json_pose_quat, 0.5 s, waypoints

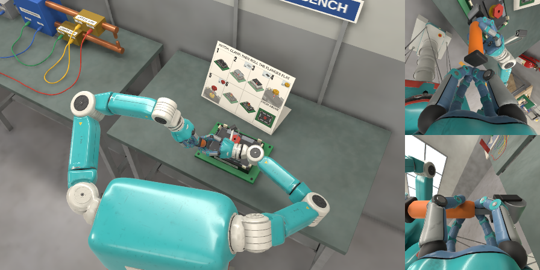R 422 -35 236, 10 99 -2, -24 1 -97, 28, tips 0 -26 122, 14 0 122, 0 16 122, -28 0 121. L 344 -20 356, 12 -37 -92, 98 -13 18, 0, tips 0 4 123, 6 0 123, 0 -5 122, -6 0 124. Base. Camera -402 -251 1522, 55 14 -82, 20 -98 -4
{"right": {"position": [0.422, -0.035, 0.236], "rotation": [0.700, -0.702, 0.125, 0.050], "gripper": 0.028, "thumb": [0.000, -0.026, 0.122], "index": [0.014, 0.000, 0.122], "middle": [0.000, 0.016, 0.122], "ring": [-0.028, 0.000, 0.121]}, "left": {"position": [0.344, -0.020, 0.356], "rotation": [0.182, 0.749, 0.633, -0.076], "gripper": 0.000, "thumb": [0.000, 0.004, 0.123], "index": [0.006, 0.000, 0.123], "middle": [0.000, -0.005, 0.122], "ring": [-0.006, 0.000, 0.124]}, "base": [0.000, 0.000, 0.000]}

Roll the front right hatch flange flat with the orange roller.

{"right": {"position": [0.398, -0.104, 0.176], "rotation": [0.735, -0.659, 0.079, -0.138], "gripper": 0.013, "thumb": [0.000, -0.005, 0.112], "index": [-0.015, 0.004, 0.101], "middle": [0.004, -0.014, 0.101], "ring": [0.001, 0.004, 0.105]}, "left": {"position": [0.286, -0.072, 0.269], "rotation": [0.237, 0.804, 0.532, -0.124], "thumb": [0.000, -0.021, 0.104], "index": [-0.027, 0.000, 0.094], "middle": [0.000, 0.026, 0.094], "ring": [0.030, 0.000, 0.092]}, "base": [0.001, 0.000, 0.000]}
